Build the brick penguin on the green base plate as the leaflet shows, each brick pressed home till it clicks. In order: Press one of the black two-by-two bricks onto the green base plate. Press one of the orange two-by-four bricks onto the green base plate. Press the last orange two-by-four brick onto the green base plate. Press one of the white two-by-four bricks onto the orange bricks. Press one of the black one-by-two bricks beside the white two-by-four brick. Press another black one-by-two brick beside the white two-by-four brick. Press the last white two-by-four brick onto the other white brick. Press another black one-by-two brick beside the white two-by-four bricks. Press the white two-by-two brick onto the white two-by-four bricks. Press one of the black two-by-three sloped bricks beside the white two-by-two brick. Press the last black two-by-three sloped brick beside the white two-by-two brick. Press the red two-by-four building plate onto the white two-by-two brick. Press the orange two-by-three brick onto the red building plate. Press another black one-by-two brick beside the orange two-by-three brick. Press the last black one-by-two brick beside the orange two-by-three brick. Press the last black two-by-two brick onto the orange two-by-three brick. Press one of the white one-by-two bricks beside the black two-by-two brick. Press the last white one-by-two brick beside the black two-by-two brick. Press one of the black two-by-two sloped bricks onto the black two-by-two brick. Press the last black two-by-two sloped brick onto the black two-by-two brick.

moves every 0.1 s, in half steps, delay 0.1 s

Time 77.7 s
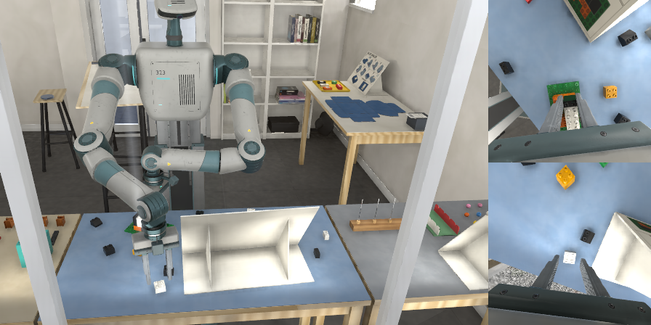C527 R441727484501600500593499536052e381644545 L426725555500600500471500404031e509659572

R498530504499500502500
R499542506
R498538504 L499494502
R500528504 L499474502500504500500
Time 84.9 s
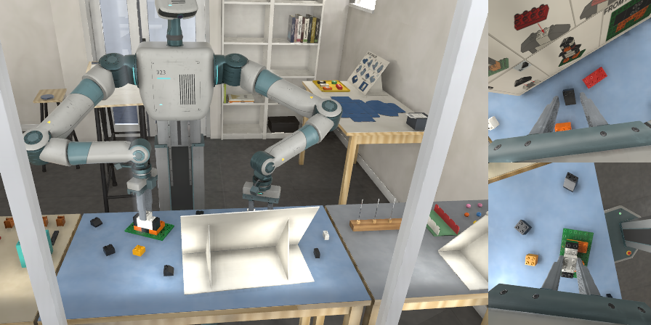C527 R415720558500600500530500595038e330649556 L521727557500600500402500520052e581632610

R499494502 L500540500500498500500
R499476502500498500500 L499530502
R501456498502494501500e503470484 L499518502500500500488
R511446472502480501500e512456473
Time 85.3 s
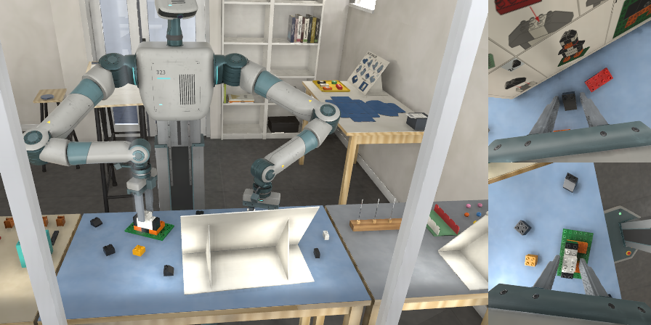C527 R415719558500600500530500595049e330649556 L521735557500600500402500518052e579636610

R521448444500468500500 L499500502498500499460
R533466414500458500500 L499498502500500500460
R540486397500456500503
R542504387500454500500 L499498502500500500500
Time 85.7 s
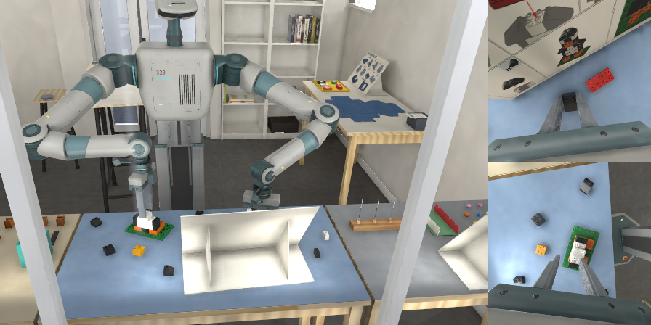C527 R418710550500600500514500599049e333641551 L521735557500600500402500519031e579637610

R543512386501454498500
R542518387498454499500
R542520387498456499500 L499494502
R541522389498456499500 L499478502500502500500
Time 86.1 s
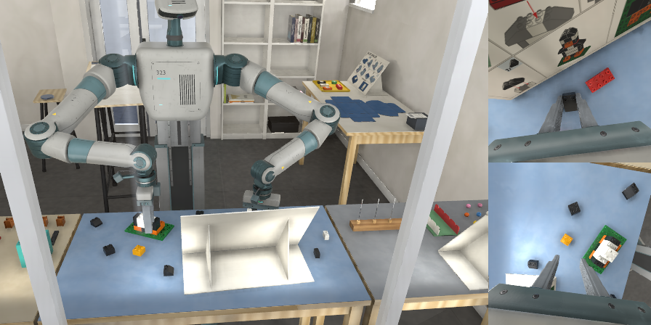C527 R426712529500600502486498599052e343638547 L521735557500600500402500519031e579637611

R541520389498456499500 L496456500500506500500e503476493
R536518400496454498500 L482440501500518500500e502466486
R533514414496454498500 L462434502500532500500
R524512432496454498500 L436440502500542500500
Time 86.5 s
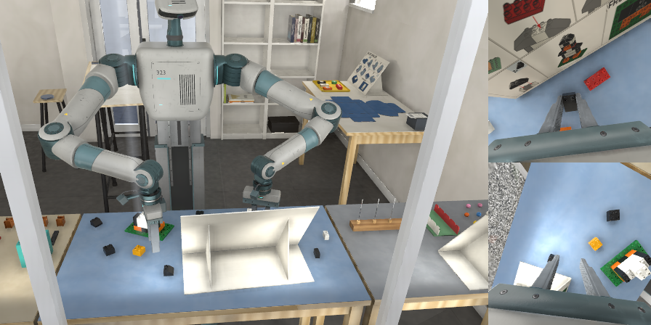C527 R433716510499600502459498591052e356636543 L520730557500600499403500522031e580633610

R517508448496458498500 L414450501501544498500
R509506471498470499500 L401462501501544498500
R501502487 L394470500501544498500
L394474500500546500500
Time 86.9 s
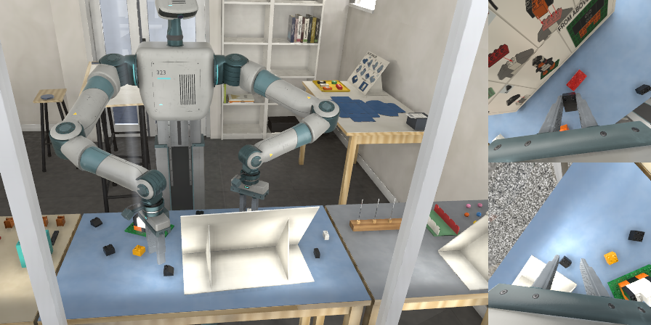C527 R437718500500600501438499578052e364635542 L508721557500600499412500547031e576630602

L394476500500546500500e438498428
R499498502498500499500 L396476501499544502500e432492427
L395476499500544500500e429494428
L397476499500544500500e425498433
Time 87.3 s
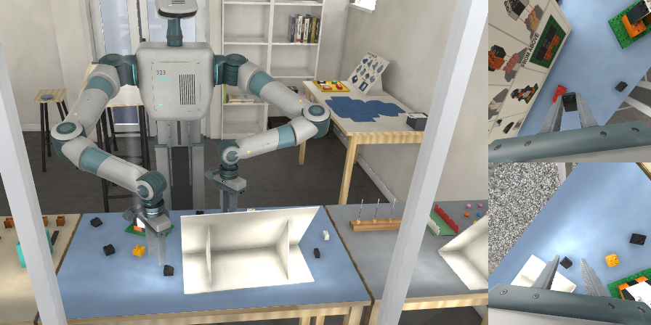C527 R437718499500600501436499577052e365635542 L489716556500600499428501569031e565630589

L397476499500544500500e420498435
L396474501500544500500
R498498504 L396476501500544500500
L396476501499546502500
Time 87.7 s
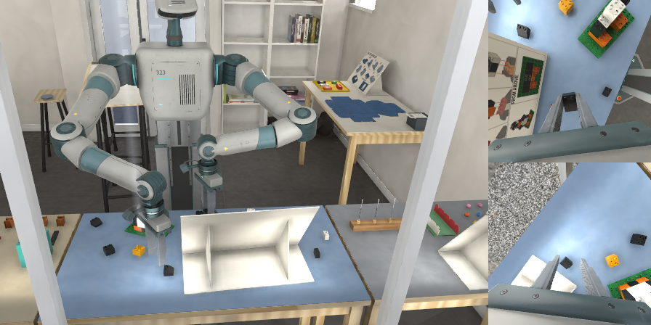C527 R437718499500600500436500577052e365635542 L471712556500600500449500586031e551629578

L397476499499544502500
L396476501500544500500
L396476501500544500500
L396484501500544500500
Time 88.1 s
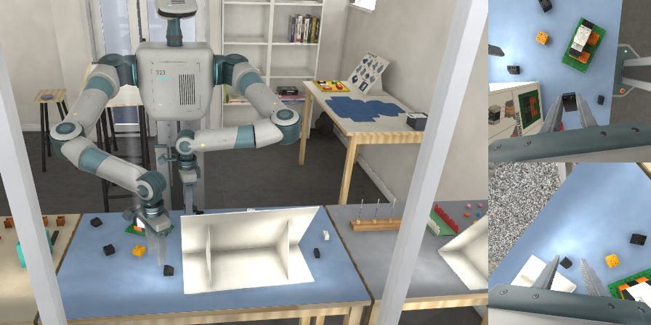C527 R437718499500600500436500577052e364635542 L453708556500600500475500597031e535628568

L397492499499544502500e404490465
L402504499499544502500e403498471
L410514501497546501500
L428528503499544502500
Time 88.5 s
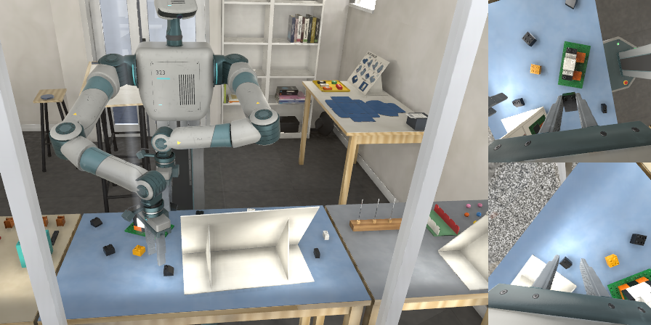C527 R437718499500600500436500577052e364635542 L434707555500600500502500600031e518626561

L451536502497542501500
L475540502500530500500
L491536500500518500500
L499524502
